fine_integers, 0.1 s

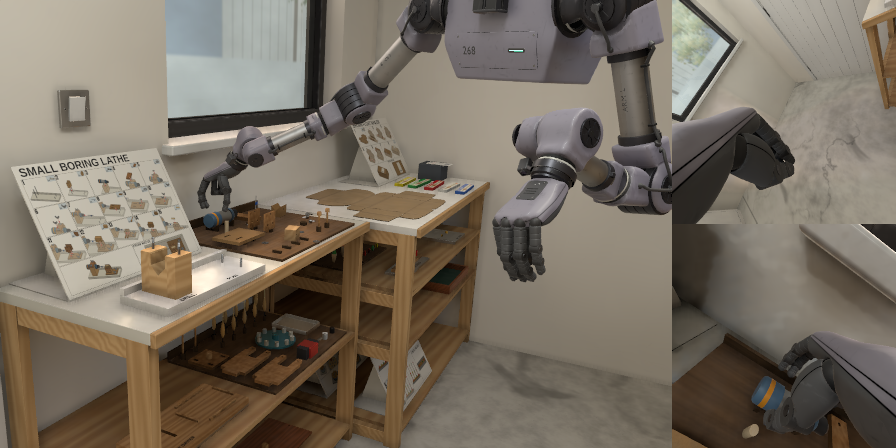R 342 -770 84, 7 4 -100, 49 -87 0, 56, tips 15 11 124, 24 82 126, 5 82 125, -11 40 66, -27 38 60. L 345 322 213, -3 16 -99, -100 5 4, 0, tips 15 -41 124, 21 -51 125, 5 -50 125, -11 -51 122, -29 -52 109. Base. Camera 1068 859 493, -56 -79 -25, -82 57 4
34225,-77049,8369,-30148,-7837,-1301,5598,1527,1111,12442,2370,8232,12554,500,8187,12525,-1133,4042,6644,-2702,3752,5972,34526,32182,21295,-20879,22113,2120,0,1471,-4121,12375,2078,-5146,12537,500,-4982,12498,-1109,-5080,12178,-2909,-5196,10944,0,0,0

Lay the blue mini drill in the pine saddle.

33723,-77672,7569,-30148,-7837,-1301,5621,1535,1102,12441,2343,8251,12554,500,8155,12548,-1134,4041,6653,-2703,3754,6050,34526,32169,21293,-20884,22118,2118,0,1516,-4449,12218,2076,-4873,12451,500,-4901,12458,-1135,-5073,12180,-2913,-5191,10945,13,4,-1
